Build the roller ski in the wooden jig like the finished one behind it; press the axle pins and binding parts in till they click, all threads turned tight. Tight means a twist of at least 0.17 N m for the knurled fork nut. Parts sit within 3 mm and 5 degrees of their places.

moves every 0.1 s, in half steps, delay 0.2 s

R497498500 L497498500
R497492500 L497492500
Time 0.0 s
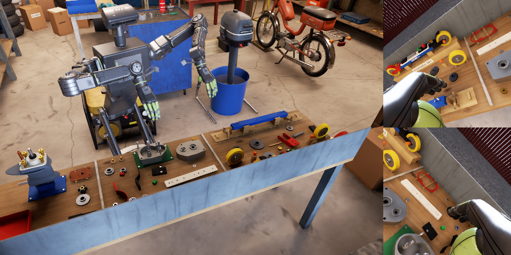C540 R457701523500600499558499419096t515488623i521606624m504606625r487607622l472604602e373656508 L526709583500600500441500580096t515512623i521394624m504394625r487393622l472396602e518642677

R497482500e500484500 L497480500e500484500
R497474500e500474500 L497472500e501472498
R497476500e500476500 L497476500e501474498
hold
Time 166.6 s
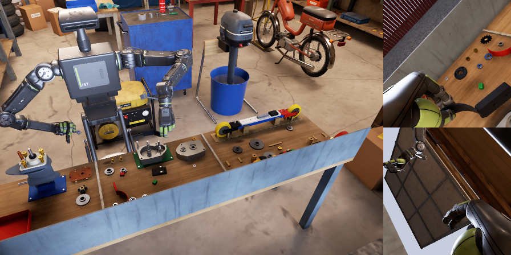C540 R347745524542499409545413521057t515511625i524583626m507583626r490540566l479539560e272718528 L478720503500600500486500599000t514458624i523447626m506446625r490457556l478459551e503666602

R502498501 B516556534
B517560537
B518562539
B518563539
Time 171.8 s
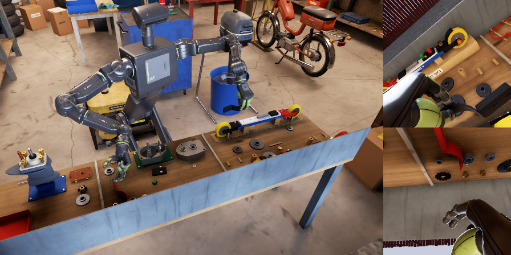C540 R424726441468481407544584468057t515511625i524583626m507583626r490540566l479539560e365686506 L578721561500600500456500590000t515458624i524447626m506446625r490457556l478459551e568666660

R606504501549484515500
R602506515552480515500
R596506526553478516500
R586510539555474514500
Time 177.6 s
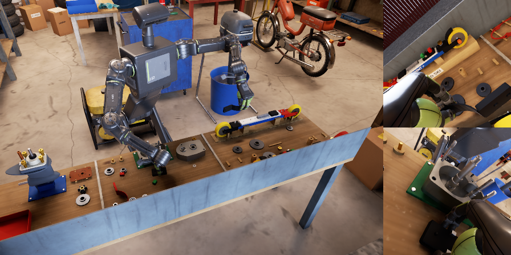C540 R464771488500600499478501598037t515519624i524571626m506571625r491541558l479541553e411703499 L577721562500600500454500589000t515458624i524447626m506446625r490457556l478459551e568666661

R501412506500510500500r500502499e481464485 L428496538500478500500
R511404516501514498500e483462487 L436498534500478500500
R519408527503518500500e487470490 L449498527502478501500
R526428535502520501500 L471498515502486501500
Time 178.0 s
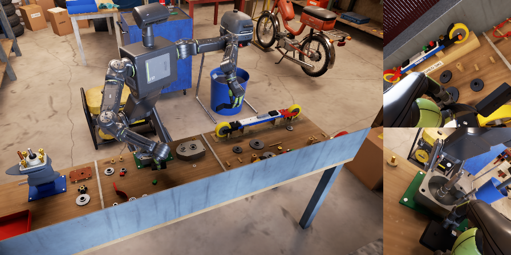C540 R464756488500600499483501599037t515519624i524571626m506571625r490542556l478542551e407696497 L563721569500600499441501580000t515458624i524447626m506446625r490457556l478459551e567666664

R526452535502520501500 L489498504
R517474523
R505490509
hold
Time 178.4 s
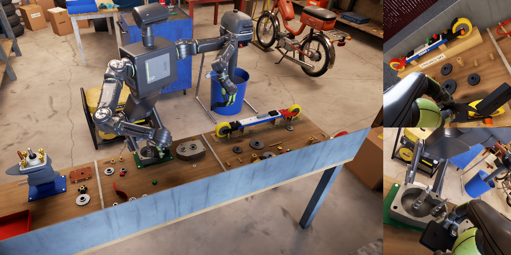C540 R470742495500600500497500600037t515519624i524571626m506571625r490543556l478542551e405694496 L558721571500600500434500575000t515458624i524447626m506446625r490457556l478459551e567666663

hold
hold
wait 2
L497498500
hold
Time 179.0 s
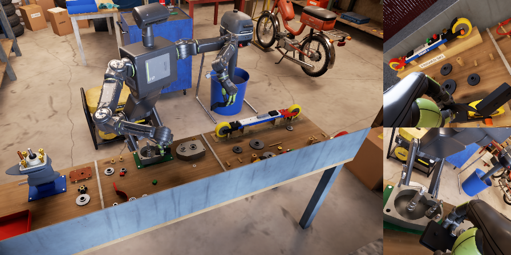C540 R470742496500600500497500600037t515519624i524571626m506571625r490543556l478542551e406694496 L558721571500600500434500575000t515458624i524447626m506446625r490457556l478459551e567666663

hold
hold
B501502502
B504509506
B507520513
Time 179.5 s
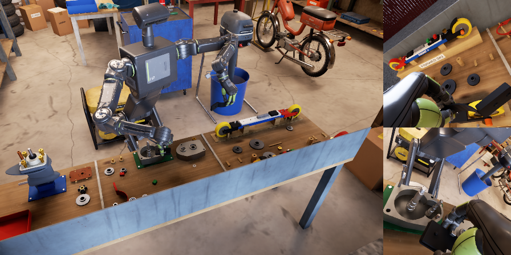C540 R470742496500600501497500600037t515519624i524571626m506571625r490543556l478542551e406694496 L558720571500600500434500575000t515458624i524447626m506446625r490457556l478459551e567666663

B511531520
B515541527
B518548532
B519554535
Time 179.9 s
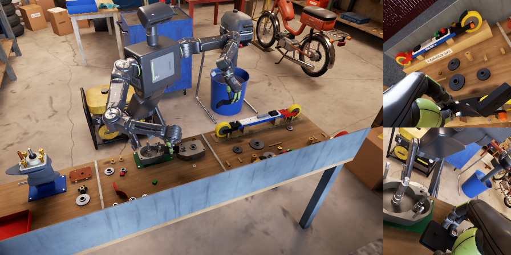C540 R489742502500600501491499600037t515519624i524571626m506571625r490543556l478542551e425694499 L572720582500600500430500571000t515458624i524447626m506446625r490457556l478459551e576666676

Lt503484494i498509497m499508496 B520558538
B521561540
B522562541
B521562541
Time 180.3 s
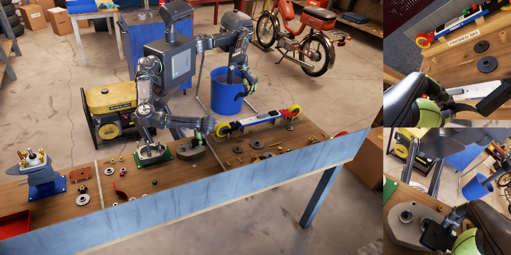C540 R526742518500600501480499598037t515519624i524571626m506571625r490543556l478542551e462694508 L600721608500600500422500563000t515458624i524447626m506446625r490457556l478459551e593666700

B520558539
B518553535
L493496500 B517546531
B514539525
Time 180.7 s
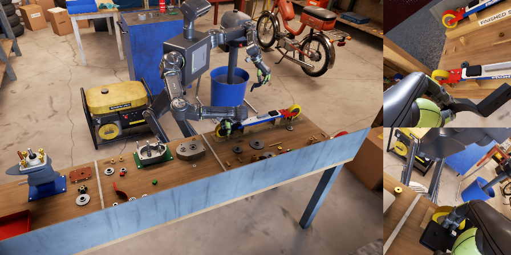C540 R562742540499600500469500595037t515519624i524571626m506571625r490543556l478542551e499694522 L625721638500600499415500553000t515458624i524447626m506446625r490457556l478459551e607666728

L494496495501500498500 B511529519
B507519513
B503509507
hold
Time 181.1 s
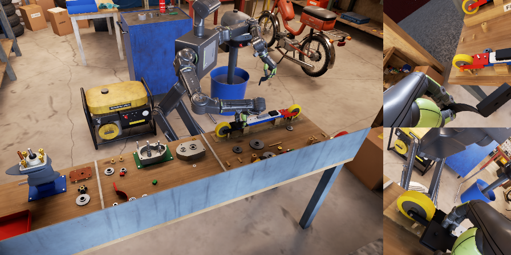C540 R580742553500600500463500593037t515519624i524571626m506571625r490543556l478542551e518694530 L636721654500600500412500548000t515458624i524447626m506446625r490457556l478459551e613666743

hold
hold
hold
hold
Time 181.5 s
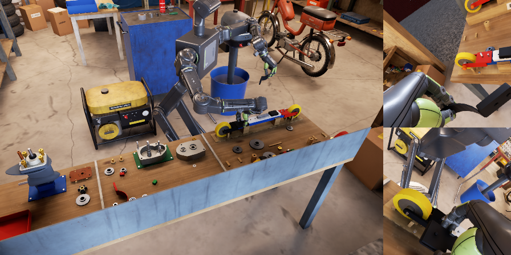C540 R579742553500600501463499593037t515519624i524571626m506571625r490543556l478542551e519694531 L636720654500600500412500548000t515458624i524447626m506446625r490457556l478459551e613666744

hold
hold
hold
R509500522 L499496502
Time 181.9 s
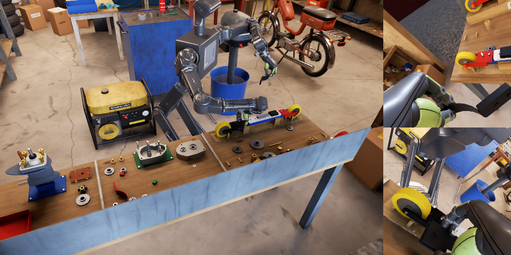C540 R580742553500600500463500593037t515519624i524571626m506571625r490543556l478542551e519694531 L636721655500600500412500548000t515458624i524447626m506446625r490457556l478459551e613666744

R521502544 L502498504
R532504563 L502498504
R537506569498500499500
R537510569
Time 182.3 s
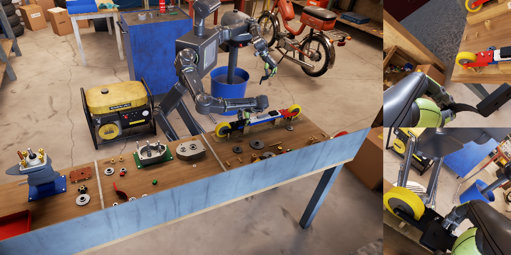C540 R584743561500600500463500593037t515519624i524571626m506571625r490543556l478542551e524696533 L637721655500600500412500548000t515458624i524447626m506446625r490457556l478459551e613666744

R532514563 Li497510496m500507497
R523522546
R512526527
R503518512
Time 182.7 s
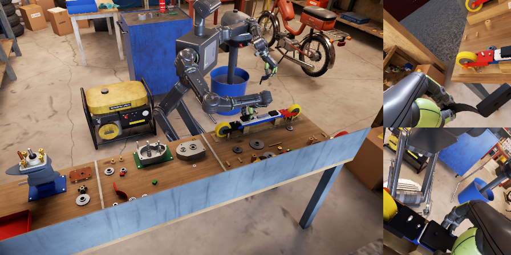C540 R592746574500600500463500593037t515519624i524571626m506571625r490543556l478542551e532699539 L637721655500600500412500548000t515458625i524447626m507446625r490457556l478459551e613666744

hold
R498498499500502497500
Re501490496
R498496499500500500500
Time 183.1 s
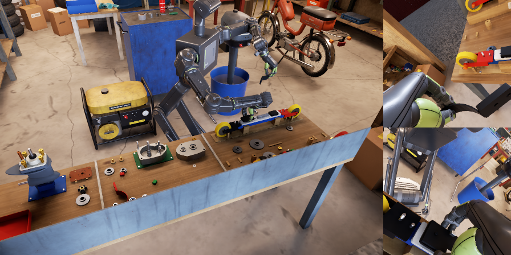C540 R593749576501600500463501593037t515519624i524571626m506571625r490543556l478542551e533700540 L637721655500600500412500548000t515458625i524447626m507446625r490457556l478459551e613666744

hold
R497498500
hold
R497500500503498502500
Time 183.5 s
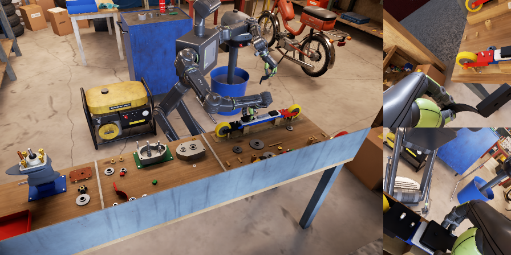C540 R593749576501600500463501593037t515519624i524571626m506571625r490543556l478542551e533699539 L637721655500600500412500548000t515458625i524447626m507446625r490457556l478459551e613666744

R497504500504498505500
R497506500502498504500
R497508500
R497508500
R497508500
